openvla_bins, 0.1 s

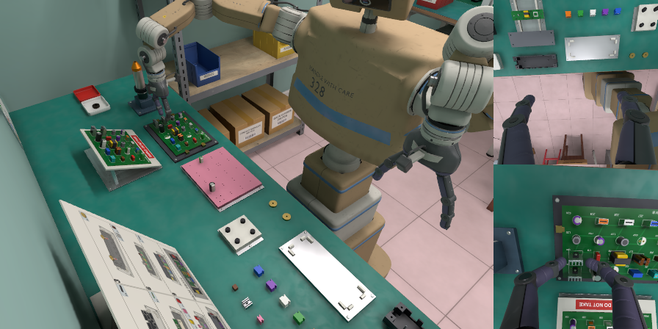R -300 -179 1271, 0 73 68, 59 55 -59, 30, tips 0 -23 146, 0 23 147. L 308 61 663, 0 73 68, -59 -55 59, 126, tips 0 75 146, 0 -74 147. Base. Camera 787, 0 -73 -68

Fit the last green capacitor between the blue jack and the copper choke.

131 127 121 128 130 130 48 128 131 128 128 124 128 128 128 128 128 128 128 255 128 128 128 128 128 128 128 128 128
